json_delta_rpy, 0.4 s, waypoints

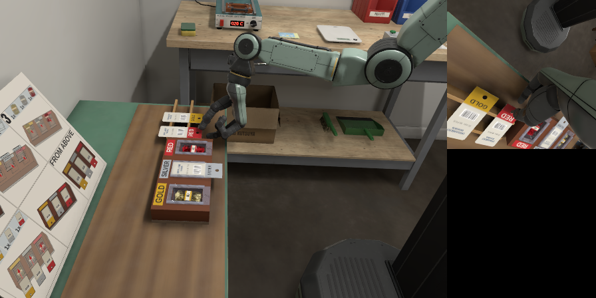R 687 -103 51, 77 25 -59, -64 16 -75, 5, tips 19 39 149, 21 74 150, 8 52 90, -13 48 80. Base. Camera 635 721 613, 0 -80 -61, -100 -4 5

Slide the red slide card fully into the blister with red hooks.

{"arm": {"position": {"x": 19.2, "y": 0.8, "z": -3.6}, "thumb": {"thumb_x": 0.1, "thumb_y": 0.0, "thumb_z": 0.0}, "index": {"index_x": -0.1, "index_y": 0.3, "index_z": 0.0}, "middle": {"middle_x": 0.0, "middle_y": -0.1, "middle_z": 0.0}, "ring": {"ring_x": 0.0, "ring_y": 0.1, "ring_z": -0.6}}, "base": {"forward": -0.4, "left": 0.0, "turn_left": 0.0}}
